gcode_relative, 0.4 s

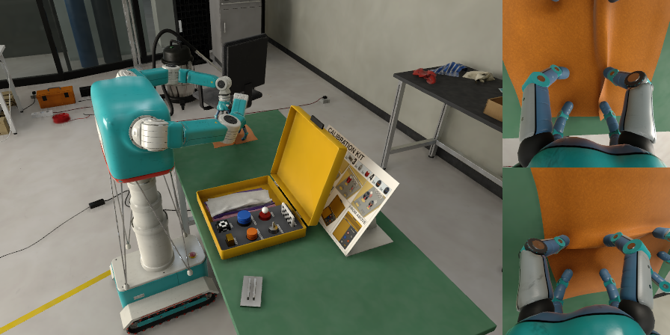R 503 82 21, -4 25 -97, 76 63 13, 67, tips 0 -40 123, 41 0 123, 0 40 123, -41 0 123. L 509 223 20, -9 -23 -97, -73 -64 22, 67, tips 0 41 123, 40 0 123, 0 -40 122, -41 0 123. Base. Camera -149 -1463 952, 36 75 -56, 90 -44 -1

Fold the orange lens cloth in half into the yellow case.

T1 G91 G1 X-9.5 Y0.7 Z-0.5 A0.0 B0.0 C0.0 S67.6
T2 G91 G1 X-10.0 Y0.2 Z0.4 A0.0 B0.0 C0.0 S68.1
